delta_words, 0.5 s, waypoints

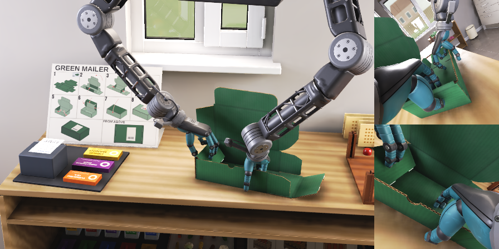R 206 849 1577, -12 99 1, 38 4 92, 61, tips 15 7 125, 23 79 125, 6 87 123, -10 40 65. L 62 804 1673, 25 97 -4, -95 26 19, 26, tips 15 -25 124, 23 -67 125, 6 -67 125, -10 -41 66. Base. Camera 867, 0 38 92, 100 -1 0

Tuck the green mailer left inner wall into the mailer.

R down 11 near 4 tipnear 2 tipleft 1 close 1t500500500i500503500m499496502r500500500 L right 5 down 4 tipaway 2 cw 2 tipleft 7 close 7t500493499i500503499m500503499r500500498 B500500500
